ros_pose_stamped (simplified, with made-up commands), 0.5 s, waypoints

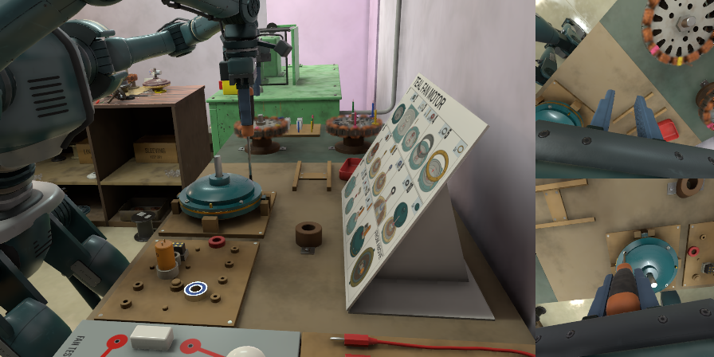R 442 106 186, 1 -1 -100, 12 -99 1, 29. L 405 343 195, 0 0 -100, 82 57 0, 30. Base. Camera 616 -747 386, -15 92 -36, 99 14 -5
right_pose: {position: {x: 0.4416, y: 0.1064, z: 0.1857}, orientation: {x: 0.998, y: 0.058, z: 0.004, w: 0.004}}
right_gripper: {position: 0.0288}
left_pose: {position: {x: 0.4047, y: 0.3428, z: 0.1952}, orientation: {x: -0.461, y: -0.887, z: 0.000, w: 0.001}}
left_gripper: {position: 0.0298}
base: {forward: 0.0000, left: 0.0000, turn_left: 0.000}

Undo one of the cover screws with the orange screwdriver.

right_pose: {position: {x: 0.4417, y: 0.1063, z: 0.1837}, orientation: {x: 0.924, y: 0.382, z: 0.003, w: 0.000}}
right_gripper: {position: 0.0005}
left_pose: {position: {x: 0.4049, y: 0.3429, z: 0.1953}, orientation: {x: -0.461, y: -0.887, z: 0.000, w: 0.001}}
